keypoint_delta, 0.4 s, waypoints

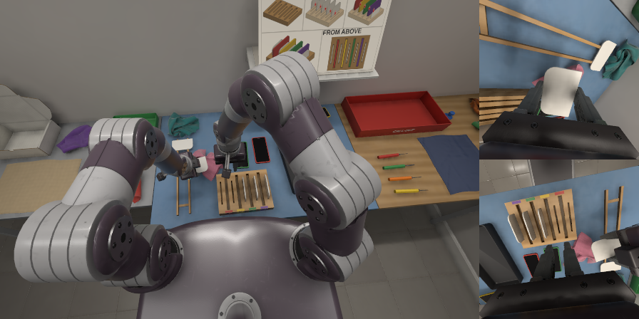R -33 670 351, -1 100 1, -99 -1 -12, 21. L -185 761 401, 6 90 44, -26 -41 87, 59. Base. Head -3 60. Camera 1671, 0 87 50, 100 0 0

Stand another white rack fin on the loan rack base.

R500501500500499500500499501 L490495506555537432581473452 B500500500 E500499
